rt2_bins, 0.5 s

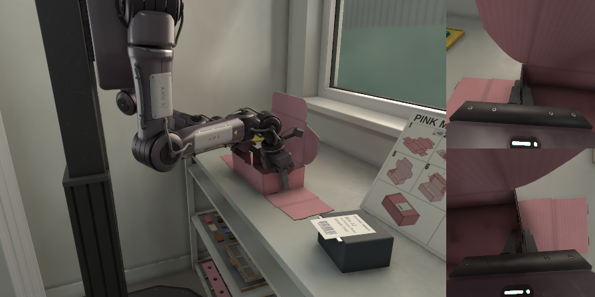R 449 -106 31, 29 0 -96, 3 -100 0, 16. L 479 124 51, 81 6 -59, 7 -100 1, 2. Base. Camera -40 -933 477, 31 89 -32, 94 -34 -3

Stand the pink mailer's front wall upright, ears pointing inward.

0 131 127 127 129 125 128 219 128 128 128 128 128 128 214 128 128 128
